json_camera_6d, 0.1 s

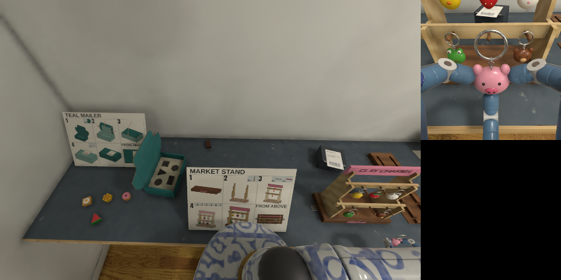R 643 359 639, 2 -56 83, 86 44 27, 31, tips 0 -26 133, 24 14 132, -15 8 133. Base. Head 2 48. Camera 1606, 0 -67 -74
{"arm": {"position": [0.643, 0.359, 0.639], "rotation": [0.512, -0.702, -0.494, 0.858, 0.435, 0.272], "gripper": 0.031, "thumb": [0.000, -0.026, 0.133], "index": [0.024, 0.014, 0.132], "middle": [-0.015, 0.008, 0.133]}, "base": [0.000, 0.000, 0.000], "head": [0.035, 0.839]}

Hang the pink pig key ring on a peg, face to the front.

{"arm": {"position": [0.643, 0.359, 0.639], "rotation": [0.512, -0.702, -0.494, 0.859, 0.435, 0.272], "gripper": 0.016, "thumb": [0.000, -0.025, 0.132], "index": [0.021, 0.011, 0.130], "middle": [-0.012, 0.007, 0.131]}, "base": [0.000, 0.000, 0.000], "head": [0.035, 0.839]}
